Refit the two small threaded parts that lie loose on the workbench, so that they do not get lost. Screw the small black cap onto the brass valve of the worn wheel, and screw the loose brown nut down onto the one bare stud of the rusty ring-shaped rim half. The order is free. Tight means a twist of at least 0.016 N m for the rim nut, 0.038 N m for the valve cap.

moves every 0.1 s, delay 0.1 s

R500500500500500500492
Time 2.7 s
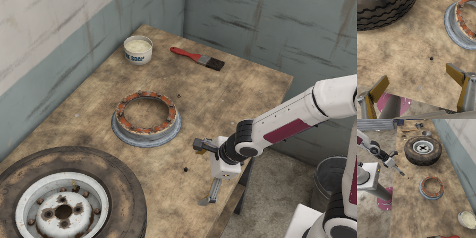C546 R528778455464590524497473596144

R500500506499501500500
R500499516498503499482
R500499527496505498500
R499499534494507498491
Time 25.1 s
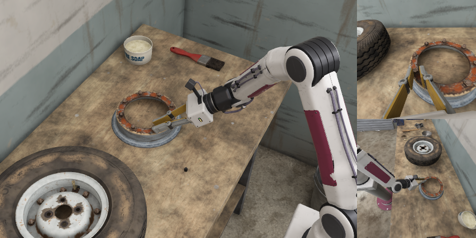C546 R495777505417556502502500600018

R482500500
R491500496
R504500495
R514500496
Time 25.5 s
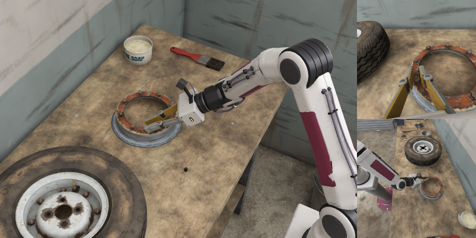C546 R490777505417556502502500600018

R521500498
R522500499
R517500501
R509500504
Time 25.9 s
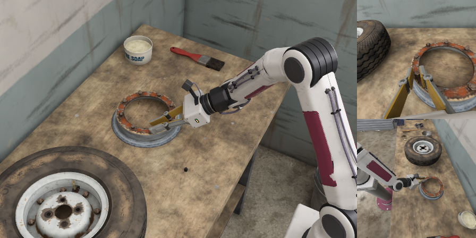C546 R496777504417556502502500600018

R497500505
R487500504
R480500502
R478500502
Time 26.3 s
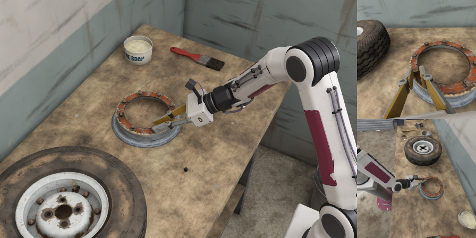C546 R495777505417556502502500600018

R484500499
R492500496
R503500495
R513500496
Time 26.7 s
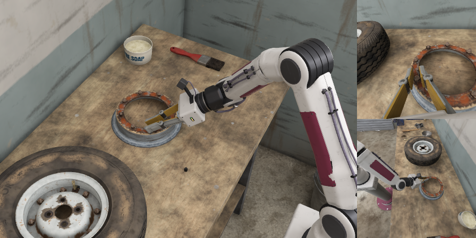C546 R491777505417556502502500600018

R519500498
R521500498
R516500501
R509500504
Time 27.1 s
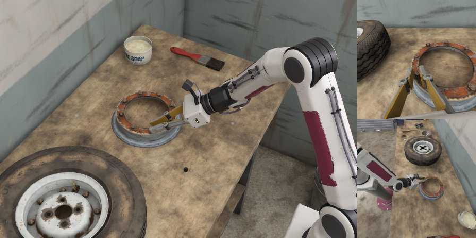C546 R497777504417556502502500600018

R497500505
R488500504
R481500502
R480500502
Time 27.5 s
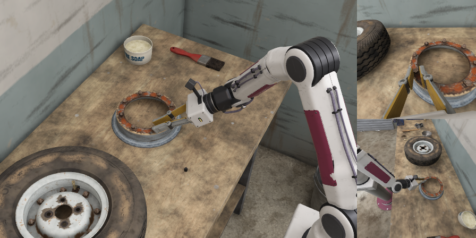C546 R495777505417556502502500600018

R485500499
R492500495
R503500495
R512500496
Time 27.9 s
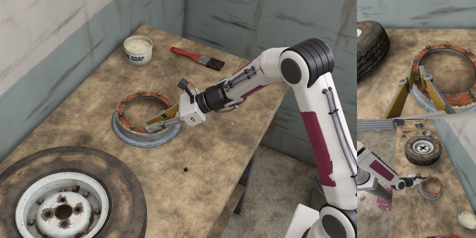C546 R491777505417556502502500600018

R518500497
R520500498
R515500501
R508500504
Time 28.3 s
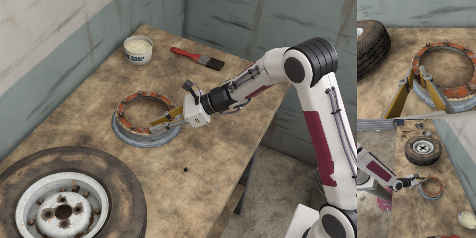C546 R496777504417556502502500600018

R497500505
R489500504
R483500502
R481500502
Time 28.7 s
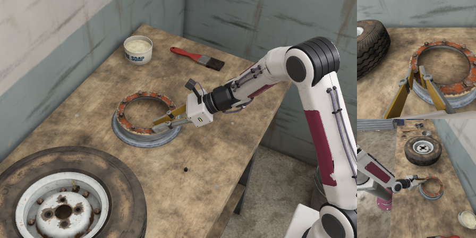C546 R496777505417556502502500600018

R486500499
R493500496
R503500495
R511500496
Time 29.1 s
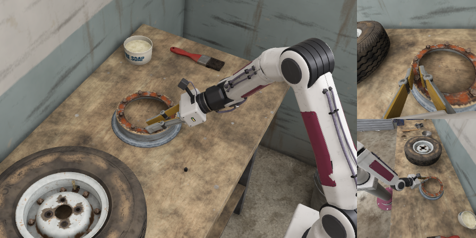C546 R492777505417556502502500600018

R517500498
R518500499
R514500501
R507500504
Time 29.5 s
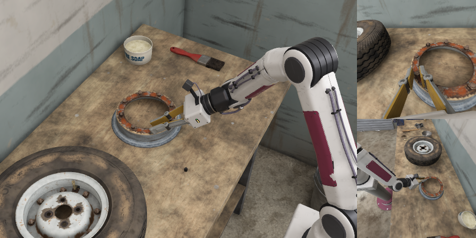C546 R497777504417556502502500600018

R498500505
R489500504
R484500502
R482500501
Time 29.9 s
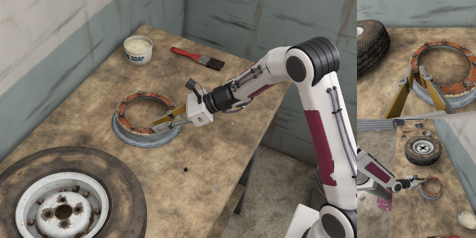C546 R496777505417556502502500600018

R487500499
R494500495
R503500495
R511500496
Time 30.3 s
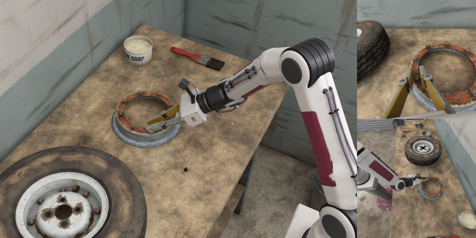C546 R492777505417556502502500600018

R516500498
R517500498
R512500499
R506500501
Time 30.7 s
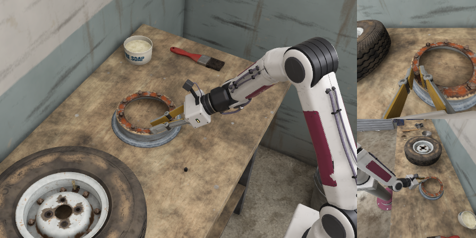C546 R496777504417556502502500600018

R502500502
hold
hold
hold
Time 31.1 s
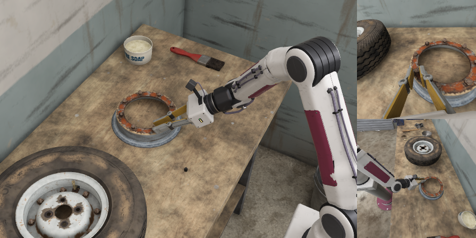C546 R497777505417556502502500600018

R500500502
R499500504
R495500504
R489500503
R484500502
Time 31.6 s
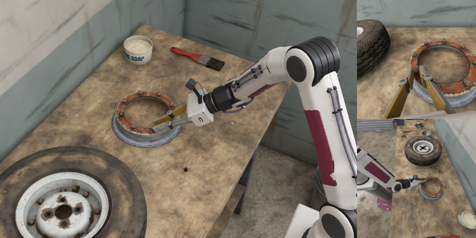C546 R497777506417556502502500600018

R483500502
R487500499
R494500496
R502500494
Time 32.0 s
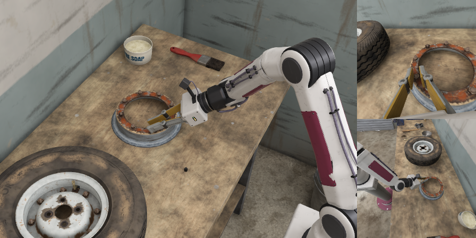C546 R492777506417556502502500600018

R510500496
R515500498
R517500499
R513500501
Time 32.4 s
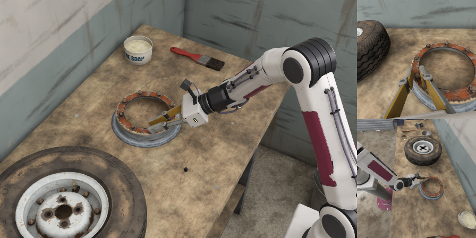C546 R495777505417556502502500600018

R507500505
R498500505
R490500504
R485500502
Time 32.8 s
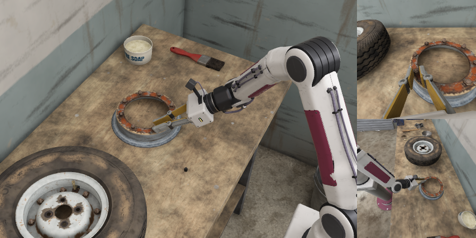C546 R496777506417556502502500600018

R484500502
R488500499
R494500496
R502500495
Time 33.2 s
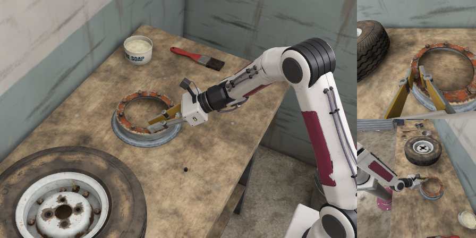C546 R492777506417556502502500600018

R510500496
R514500498
R516500498
R512500502
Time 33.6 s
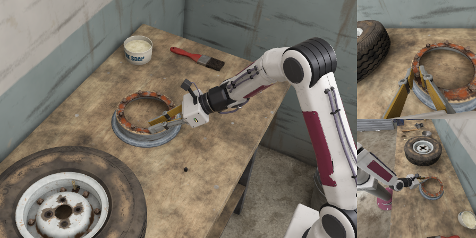C546 R495777505417556502502500600018

R506500504
R498500505
R491500504
R487500502
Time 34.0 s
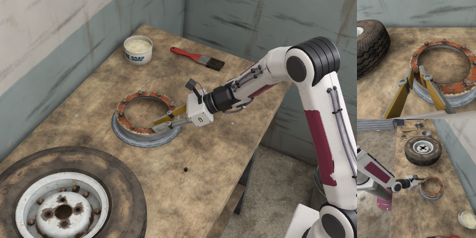C546 R496777506417556502502500600018

R486500502
R489500499
R494500496
R502500494
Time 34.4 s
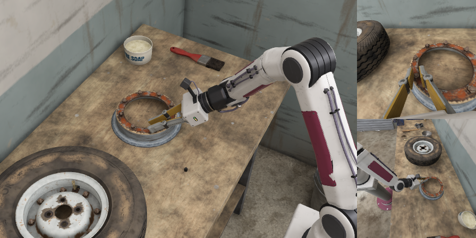C546 R492777505417556502502500600018

R508500496
R513500498
R514500498
R511500501
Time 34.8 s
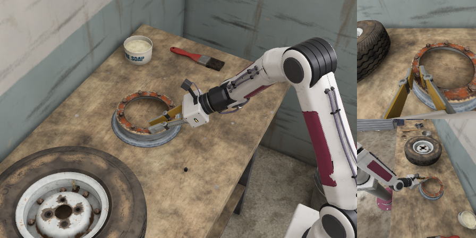C546 R495777505417556502502500600018

R506500505
R499500506
R492500504
R487500502
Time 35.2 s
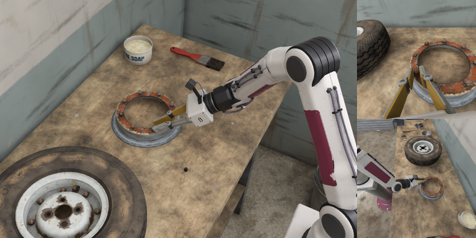C546 R497777506417556502502500600018

R486500501
R489500499
R495500496
R502500495
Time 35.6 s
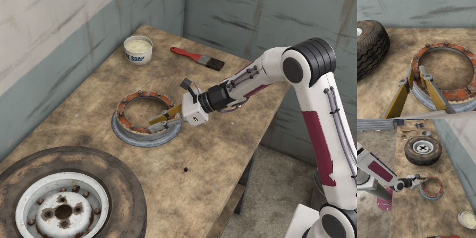C546 R493777506417556502502500600018

R508500496
R513500498
R514500498
R508500500
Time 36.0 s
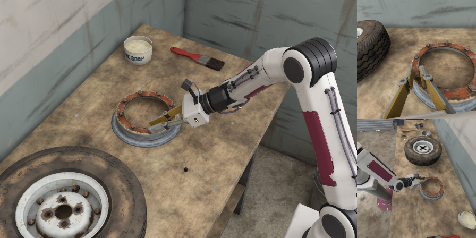C546 R495777505417556502502500600018

R502500502
R498500502
hold
hold
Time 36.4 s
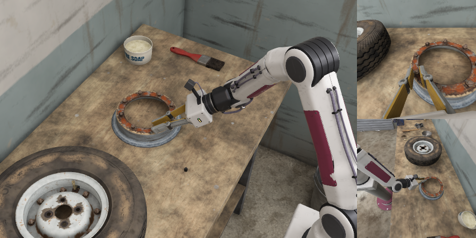C546 R496777505417556502502500600018

hold
R499500501
R498500501
hold
hold
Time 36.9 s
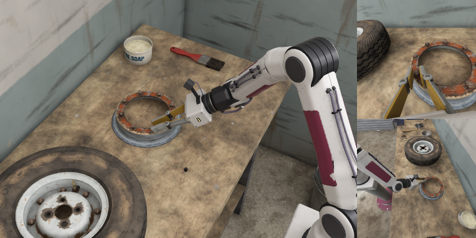C546 R495777505417556502502500600018

hold
R500500500500500500491
hold
hold
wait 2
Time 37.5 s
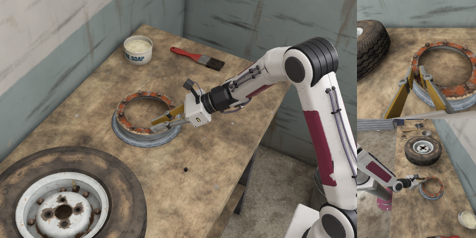C546 R495777505417556502502500600013

hold
R500500500500501500500
R500500500500502500496
R500500500500504500500
R500500500500508500500
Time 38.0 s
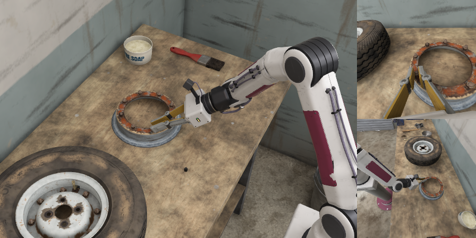C546 R495777505417556503504500600012

R500500500500511500500
R500500499500513500500
R499500499500514500500
R500500499499514500500
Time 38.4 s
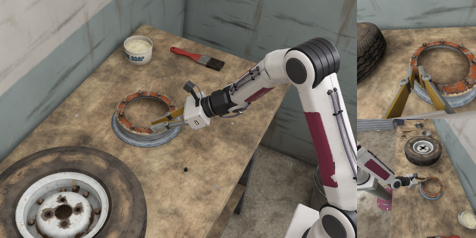C546 R495777505418555514517499599013

R500500499499511500500
R500500499499507500500
R500500499499503500510
R500500500499501500506
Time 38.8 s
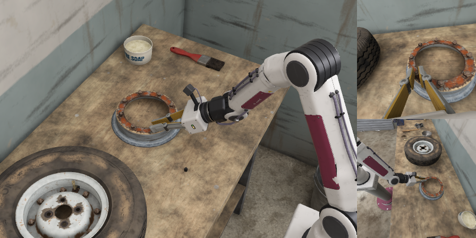C546 R495777505420556522526500597013

hold
hold
hold
hold
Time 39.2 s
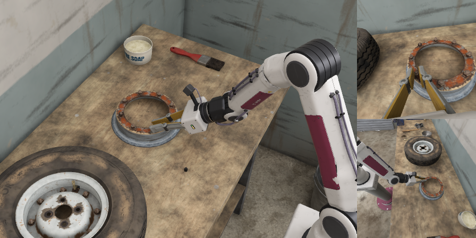C546 R495777505420556522526500597019

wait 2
R504490498503498501503
R509479495505495502509
R519472487507490502500
R528473478508487501515
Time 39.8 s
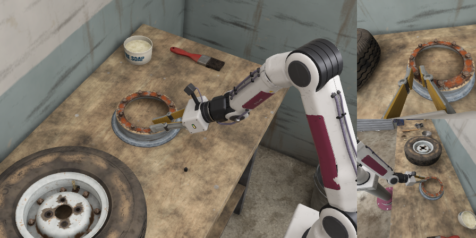C546 R497773504419554521524498597019

R538484468506485499500
R546497460504484497500
R551510456500484496500
R552518454498485496500
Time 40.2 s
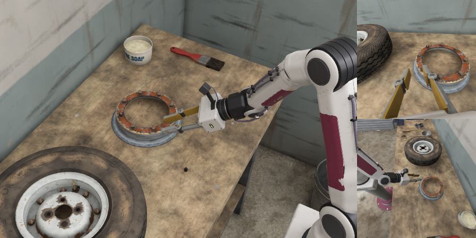C546 R509769495416554512508491599034

R551523455495486496500
R549524458493488496503
R541522465493491497503
R532518473493493497503
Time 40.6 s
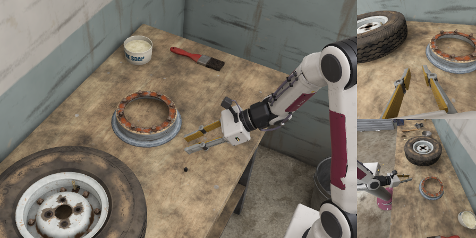C546 R525775481418557498494495600034

R520512483495496498503
hold
R504503496
hold
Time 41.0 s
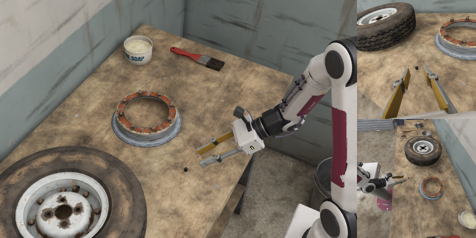C546 R532779476419558492489500599037

hold
hold
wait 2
R492505500500499500494
R485510499500499500487
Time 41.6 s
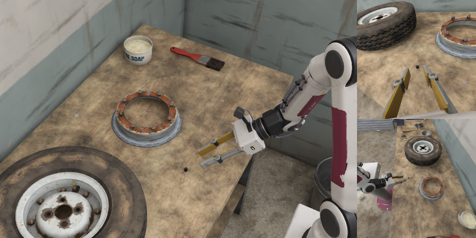C546 R532779476420559491489500599033

R477516499
R474518498
R477518499
R482515499
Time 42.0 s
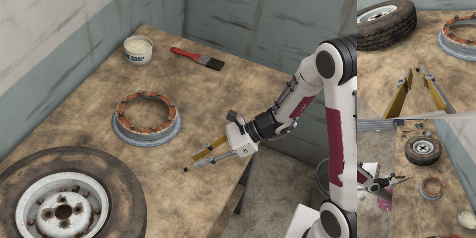C546 R525784475420559490488500599024

R487513499
R491512499
R494509499
hold
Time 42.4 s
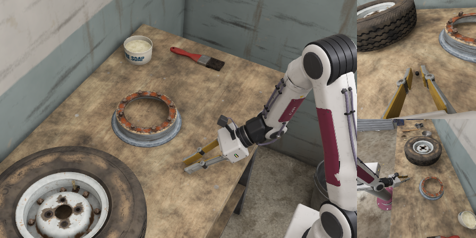C546 R521788475420559490488500599024

hold
hold
hold
R500500500500501500483
hold
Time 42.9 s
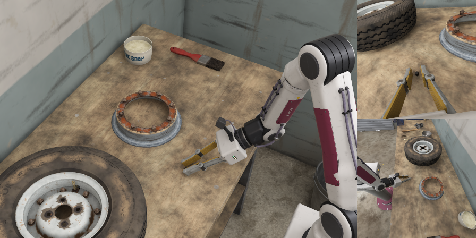C546 R521789475420559491488500599024

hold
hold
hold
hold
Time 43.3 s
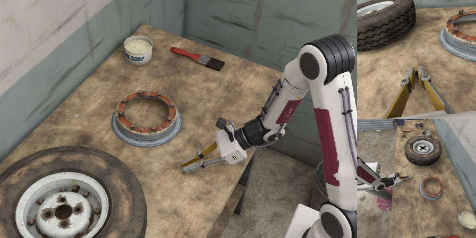C546 R521789475420559491489500599010

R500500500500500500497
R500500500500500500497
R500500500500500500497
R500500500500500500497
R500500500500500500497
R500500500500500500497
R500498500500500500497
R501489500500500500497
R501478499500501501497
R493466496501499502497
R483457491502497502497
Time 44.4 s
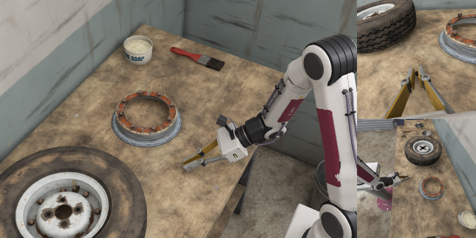C546 R521784474419558492489500599010

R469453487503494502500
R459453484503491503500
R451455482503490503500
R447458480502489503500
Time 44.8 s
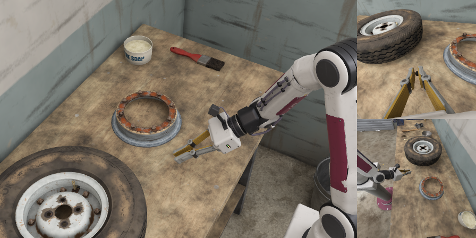C546 R509769470419557487482496598011

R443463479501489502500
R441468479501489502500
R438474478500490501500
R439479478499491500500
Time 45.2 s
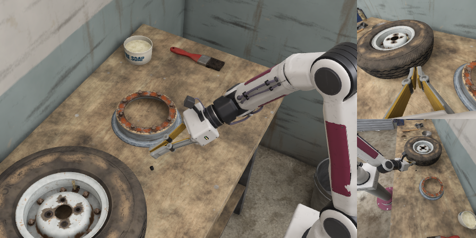C546 R491758462420556478470495595004

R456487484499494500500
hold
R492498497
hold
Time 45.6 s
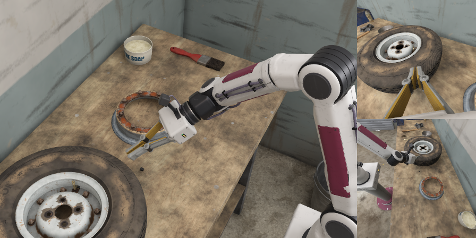C546 R480755458422556473465496593004

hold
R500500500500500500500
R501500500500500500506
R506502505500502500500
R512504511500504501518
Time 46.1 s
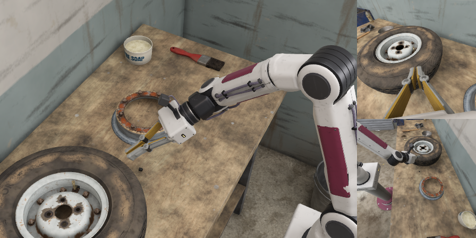C546 R480755458421556473465495594004

R521513518499508501500
R527523523498510500518
R529535525497511499500
R529543526497511498503
